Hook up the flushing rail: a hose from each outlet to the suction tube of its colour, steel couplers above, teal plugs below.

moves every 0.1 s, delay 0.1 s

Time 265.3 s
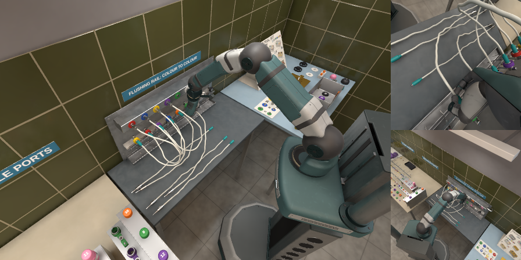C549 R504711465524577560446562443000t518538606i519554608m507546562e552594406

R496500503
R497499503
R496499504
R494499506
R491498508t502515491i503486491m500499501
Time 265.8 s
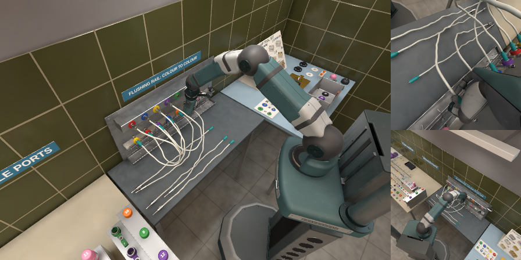C549 R501711467523577560447562442000t518538606i519554608m507546562e551597407

R489498510t502517489i503484489
R488497511t502520487i504482487
R489497511t502522485i504480485
Rt503524484i505478483
Rt503526481i505476480
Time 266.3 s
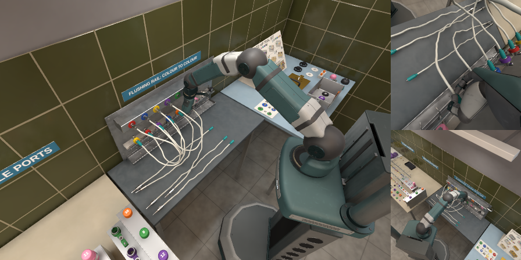C549 R499711469524577560447562442000t519538606i519554608m507545563e550600408

hold
hold
R495498505i505476481
R498499502
R501500499
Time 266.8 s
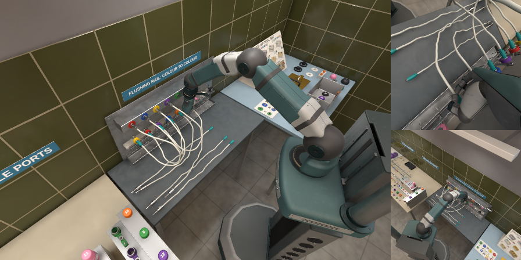C549 R499711469523577560447562442000t519538606i519554608m507545563e550599408

R503500497500500500500
hold
R502500498t503524483i505478482
Rt504526480i506476479
hold
Rt504525481i506476480
Rt502519487i504482486m500500503
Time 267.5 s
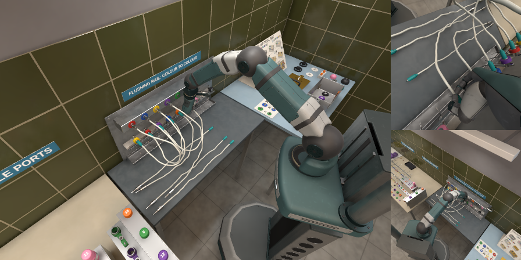C549 R499711468523576560447562442000t518539606i519554608m507545563e550598407

Rt500505497i501496495m500499506
Rt499494500i499507499m500499509
Rt499492501i499509500
Rt500492501i499508500m500500505
Rt500496500i499503500
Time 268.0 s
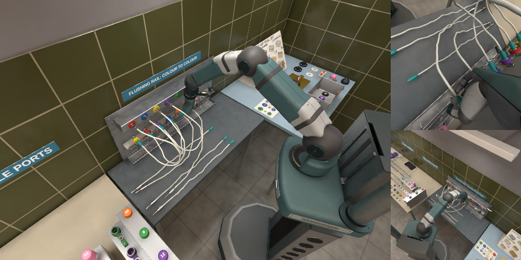C549 R500711468523576560447562442005t517533606i518561608m507544572e550598407

Rt500499500
R501499499t500501500
R502492497i500499500
R504485494
R506479492501503501500
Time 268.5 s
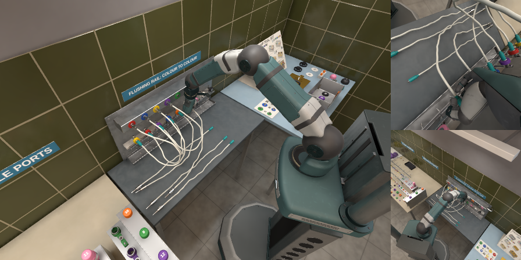C549 R500709467523576560447562442007t517531607i518563607m507543574e551596406

R509478493501506503500
R512481496502511505500
R515486499502515507500
R515491502502517508500
R515495503502517508500
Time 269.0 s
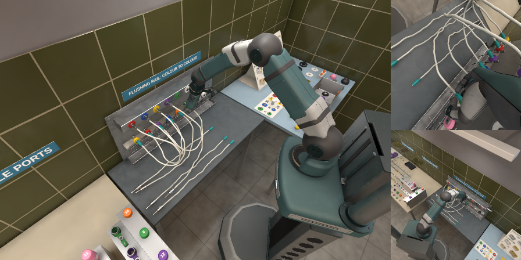C549 R507699465527577558432558455007t517531607i518563607m507543574e556585402

R515499504502517508500
R515501504501517508500
R515504504501517508500
R515506505501517509500
R514508505501517509500
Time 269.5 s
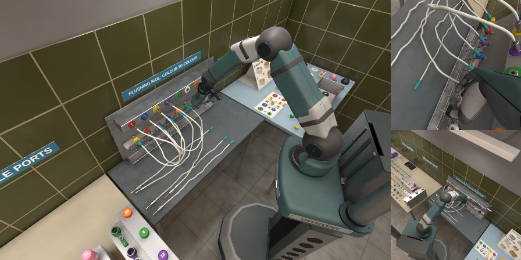C549 R515700466533580551414547481007t517531607i518563607m507543574e562580402

R513510505501516509500
R513513504501516509500
R513515504501516510500
R513518503500516510500
R512521503500516510500
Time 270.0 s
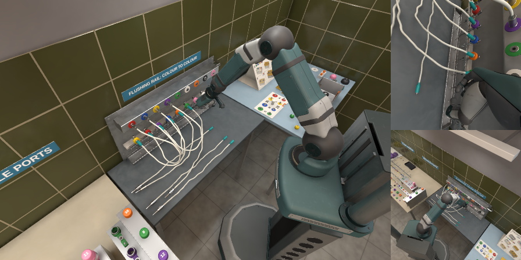C549 R521706469532585542406532509007t517531607i518563607m507543574e564581405

R511524503500516510500
R510527502500516510500
R510531501499516511500
R508534500499515511500
R507539499500515511500
